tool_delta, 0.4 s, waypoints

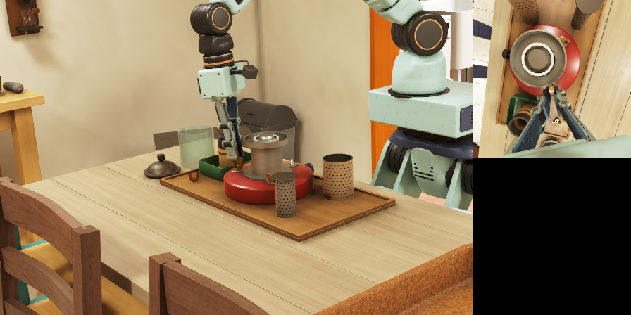R -35 450 1558, 10 99 -4, -43 1 -90, 11. Base. Camera 547, -2 29 96, 100 7 0

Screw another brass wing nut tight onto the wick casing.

R503499500499500394500 B500500500
